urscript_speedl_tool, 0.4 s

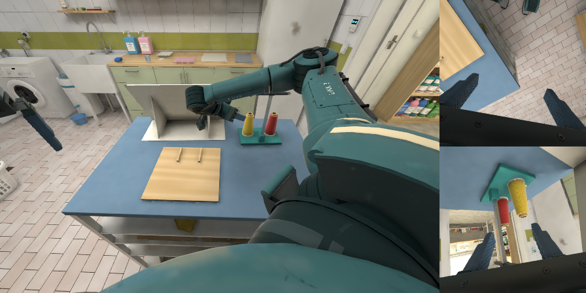R 63 319 544, 63 56 55, -66 0 75, 62. L -348 190 179, 0 100 0, -72 0 -69, 110. Base. Head -44 42. Camera 508, 0 67 74, 100 0 0

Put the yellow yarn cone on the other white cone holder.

halt
